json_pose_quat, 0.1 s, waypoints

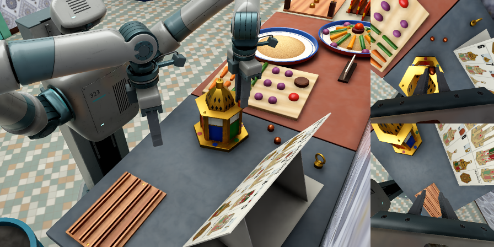R 467 -96 240, 0 0 -100, 82 -58 0, 42. L 508 240 152, 0 0 -100, 89 -46 0, 23. Base. Camera 939 -449 794, -53 52 -67, 75 66 -8
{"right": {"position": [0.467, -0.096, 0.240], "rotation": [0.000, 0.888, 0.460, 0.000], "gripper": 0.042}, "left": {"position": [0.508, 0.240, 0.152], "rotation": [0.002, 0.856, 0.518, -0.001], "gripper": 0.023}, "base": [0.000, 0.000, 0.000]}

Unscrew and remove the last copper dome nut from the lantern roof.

{"right": {"rotation": [0.001, 0.887, 0.463, -0.001]}, "left": {"position": [0.508, 0.239, 0.152], "rotation": [0.002, 0.953, 0.304, -0.002], "gripper": 0.028}}
